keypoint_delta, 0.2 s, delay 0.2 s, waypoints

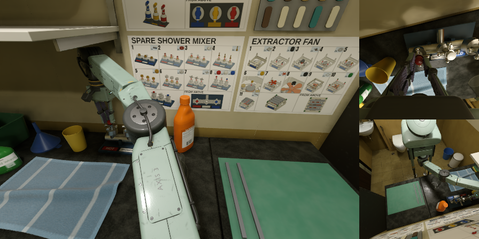R -303 349 568, 0 100 -1, 96 0 -29, 19. Base. Head 10 32. Camera 492, 0 53 85, 100 0 0

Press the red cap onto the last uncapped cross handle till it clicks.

R500507500506501500494501503 B500500500
